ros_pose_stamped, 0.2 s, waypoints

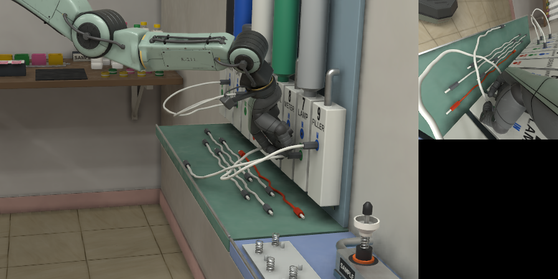R 741 -386 114, 52 -37 -77, 3 91 -42, 6, tips 23 39 128, 24 75 130, 8 53 87, -13 50 77. Camera 160 -1747 552, 27 93 -26, 96 -28 2
pose: {position: {x: 0.7413, y: -0.3864, z: 0.1138}, orientation: {x: -0.043, y: 0.939, z: -0.211, w: 0.269}}
gripper: {position: 0.0056}
thumb: {thumb_x: 0.0231, thumb_y: 0.0391, thumb_z: 0.1282}
index: {index_x: 0.0240, index_y: 0.0750, index_z: 0.1302}
middle: {middle_x: 0.0080, middle_y: 0.0527, middle_z: 0.0872}
ring: {ring_x: -0.0134, ring_y: 0.0495, ring_z: 0.0771}

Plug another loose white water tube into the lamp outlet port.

pose: {position: {x: 0.7414, y: -0.3868, z: 0.1155}, orientation: {x: -0.043, y: 0.939, z: -0.211, w: 0.269}}
gripper: {position: 0.0085}
thumb: {thumb_x: 0.0215, thumb_y: 0.0347, thumb_z: 0.1282}
index: {index_x: 0.0239, index_y: 0.0757, index_z: 0.1303}
middle: {middle_x: 0.0081, middle_y: 0.0526, middle_z: 0.0888}
ring: {ring_x: -0.0135, ring_y: 0.0486, ring_z: 0.0800}
